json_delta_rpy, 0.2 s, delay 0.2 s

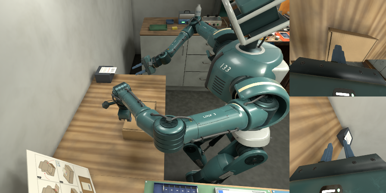R 528 -336 143, 89 -3 -46, 43 -27 86, 34. L 511 76 130, -2 -20 -98, -6 -98 20, 0. Base. Camera 357 690 798, 9 -76 -65, -100 -9 -4

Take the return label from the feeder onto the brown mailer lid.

{"right": {"position": {"x": 31.2, "y": -38.2, "z": -5.0}, "rotation": {"roll": -1.7, "pitch": -0.2, "yaw": 1.2}}}
